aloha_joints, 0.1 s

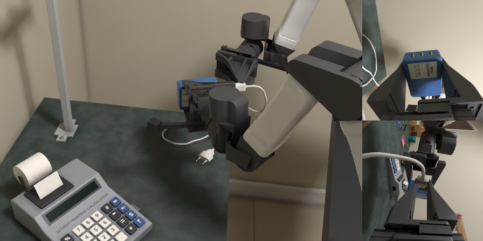R joints 7 32 133 -73 16 90, 397 -84 197, 17 99 -1, 5 0 100, 19. L joints 27 31 128 -62 55 -92, 508 -2 191, 46 -88 -10, 8 -7 99, 62. Camera 289 794 746, 22 -77 -60, -95 -31 5
[0.479, 0.540, 2.236, -1.079, 0.962, -1.604, 0.82, 0.114, 0.564, 2.325, -1.270, 0.282, 1.577, 0.25]

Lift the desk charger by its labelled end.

[0.479, 0.540, 2.233, -1.091, 0.959, -1.606, 0.69, 0.114, 0.564, 2.325, -1.290, 0.289, 1.593, 0.12]
